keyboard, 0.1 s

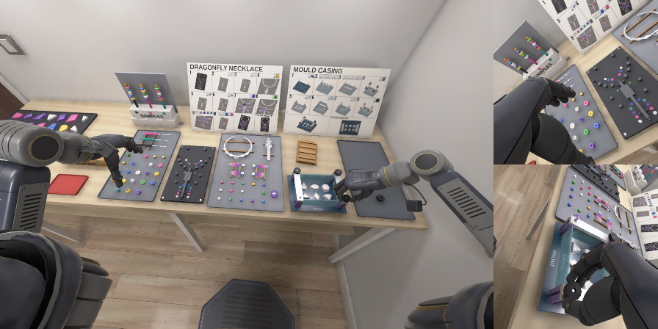R 337 581 302, 0 100 0, -94 0 33, 19, tips 15 30 124, 23 63 125, 6 64 125, -9 41 58, -21 40 52. L -333 434 328, 0 100 0, -9 0 -100, 96, tips 15 12 123, 21 -106 124, 4 -106 125, -13 -107 122, -28 -104 102. Base. Camera 665, 0 80 61, 100 0 0

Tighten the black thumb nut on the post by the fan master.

R> e10 x15 ring -1 1 -1
